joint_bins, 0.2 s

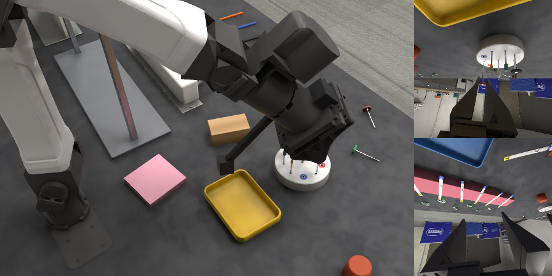R joints -20 -20 122 50 63 -45, 327 -342 132, 54 29 -79, -52 85 -4, 75. L joints 30 1 125 10 93 -3, 410 111 67, 62 -30 -72, 50 86 7, 15. Camera 72 -157 552, 34 60 -73, 83 -56 -8

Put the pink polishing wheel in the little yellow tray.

128 128 128 128 128 128 255 128 126 122 134 128 128 50
